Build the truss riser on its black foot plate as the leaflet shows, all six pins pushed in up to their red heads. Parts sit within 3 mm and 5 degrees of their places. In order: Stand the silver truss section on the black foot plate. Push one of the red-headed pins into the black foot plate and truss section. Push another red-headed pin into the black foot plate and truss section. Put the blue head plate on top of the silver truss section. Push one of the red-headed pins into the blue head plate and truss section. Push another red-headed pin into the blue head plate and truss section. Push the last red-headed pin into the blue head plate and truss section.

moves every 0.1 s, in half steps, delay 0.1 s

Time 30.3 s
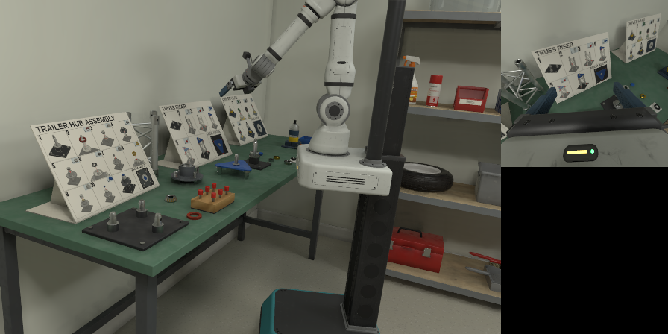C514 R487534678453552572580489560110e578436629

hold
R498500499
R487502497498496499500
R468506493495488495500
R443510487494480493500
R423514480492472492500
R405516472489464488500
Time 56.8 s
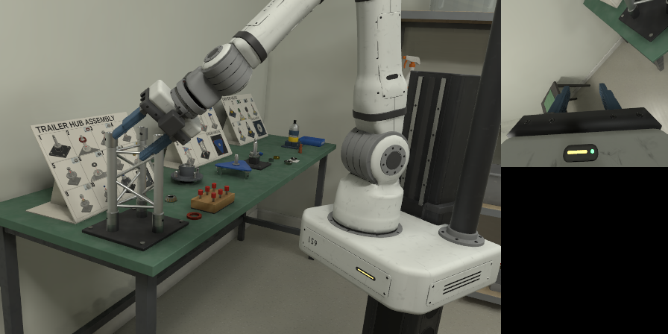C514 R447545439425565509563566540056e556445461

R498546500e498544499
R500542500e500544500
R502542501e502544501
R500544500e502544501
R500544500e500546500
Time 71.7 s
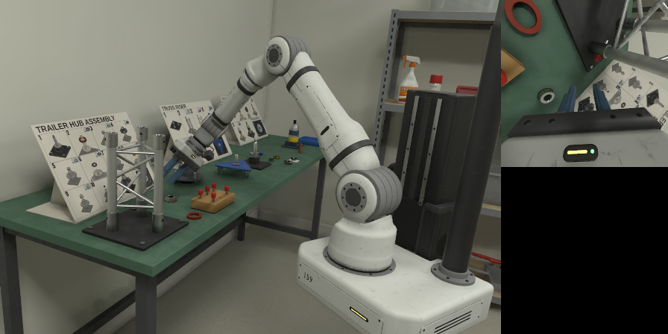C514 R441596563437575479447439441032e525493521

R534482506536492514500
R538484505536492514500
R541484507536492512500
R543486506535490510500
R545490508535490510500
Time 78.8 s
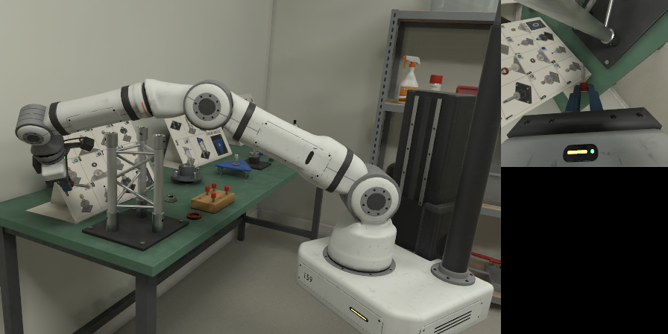C514 R390591503502574567534563430015e478528465

R529598483536508489500
R531574492531506490500
R529548499523504492500
R519520504
hold
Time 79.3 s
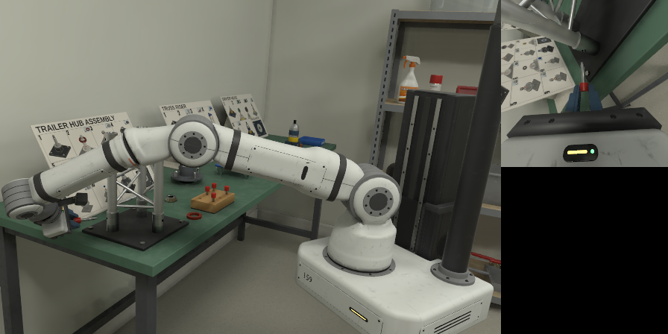C514 R396610501511553584537576447015e475541459

hold
R500500500
R502500500
R508500506
R516498515
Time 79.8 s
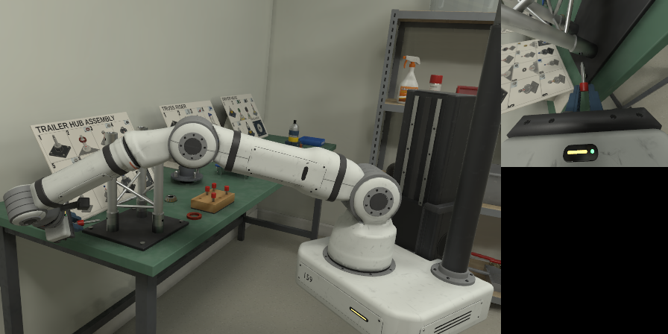C514 R397610501511553584537576447015e475540459

R519498518
R520500514
R519500512
R517500510
R510498508
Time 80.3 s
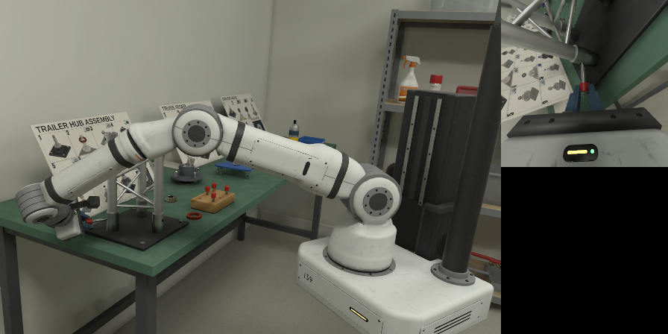C514 R402610504511553584537576447015e476534461

hold
hold
hold
R513500509
R525500517
R530500522
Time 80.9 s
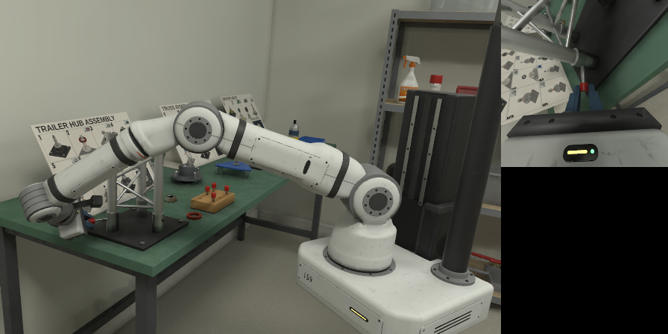C514 R404610506511553584537576447015e477530462

R529500520
R522500515
R515500511
R507500504
R504500501502502500514
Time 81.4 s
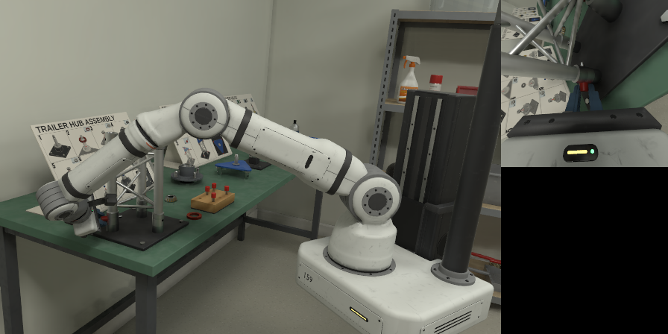C514 R409610510511553584537576447015e479526464

R504500501502502500511
R502500501
hold
R500498498498500500506
R489490482
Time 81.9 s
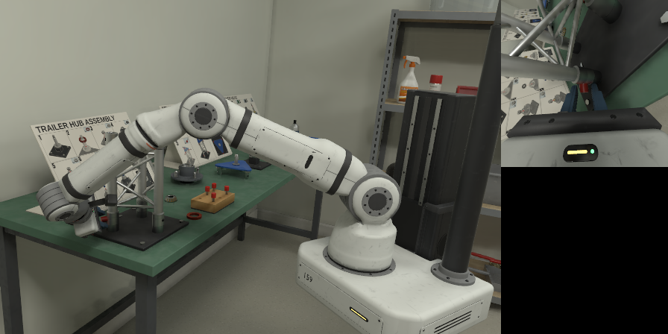C514 R410610510512552584537577447026e479526464

R480476462494498501500
R485452448485494508500
R501428446475488514500
R520406454469488518500
R527400460469488516500
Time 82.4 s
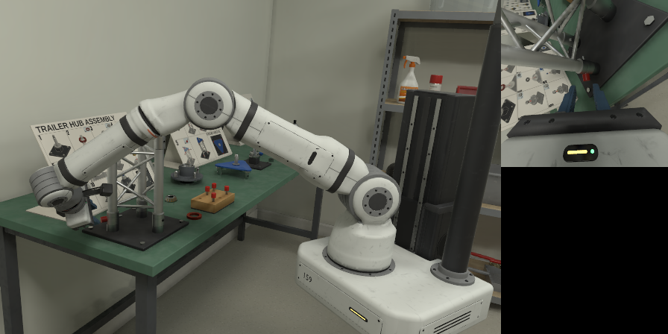C514 R408602501505561579535573441032e484517461

R535398473471490515500
R539398484471490515500
R546400495470492513500
R550402502472492513500
R552404512475492514500
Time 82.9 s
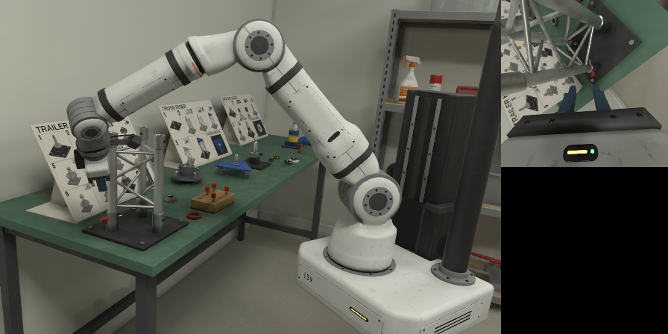C514 R418574495488580558532559426032e512484466

R556404517475492514500
R560410527475492514500
R563414532475492516500
R567422537474492519500
R571430545474492519500
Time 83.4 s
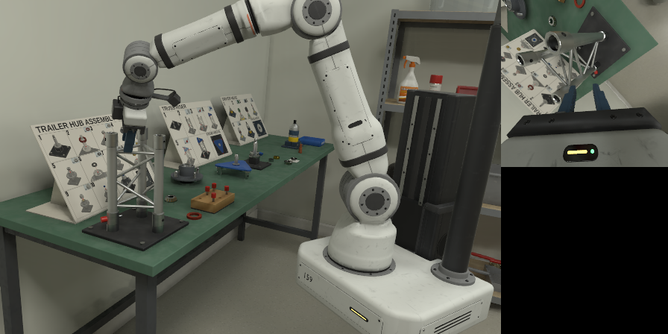C514 R433551500472588538530545416032e540469471

R575450556473492517500
R577470564473492517500
R575496570473494517500
R572516575475496516500
R564536577477498514500
